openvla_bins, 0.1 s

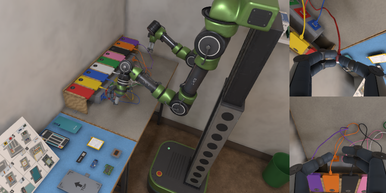R 50 -360 1683, -15 68 72, -29 66 -69, 18, tips 0 -18 129, 12 17 131, -12 17 131. L -200 13 1267, -56 49 67, 26 87 -42, 3, tips 0 10 129, 12 -10 132, -12 -10 131. Base. Camera 1063, 9 -73 -68

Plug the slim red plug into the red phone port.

128 128 128 128 128 128 38 128 128 128 128 128 128 128 128 128 124 125 126 118 138 131 0 128 128 128 128 128 128 128 128 128 128 128 128
